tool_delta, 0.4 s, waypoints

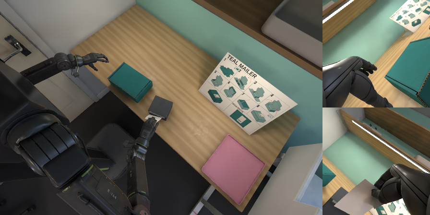R -46 767 209, 30 64 70, 26 -77 59, 0, tips 10 38 102, 14 44 104, 3 46 104, -10 40 100, -23 44 92. L -357 781 557, 36 91 19, -80 41 -43, 79, tips 13 6 104, 18 -85 106, 4 -85 105, -11 -86 102, -23 -85 87. Base. Camera 1736, 1 94 34, 100 -1 0

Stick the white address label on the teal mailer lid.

R541548517497495504500t506519490i503486493m501491495l500500500 L500500500t499500500i500501500m500500500r500500500l500501500 B500500500
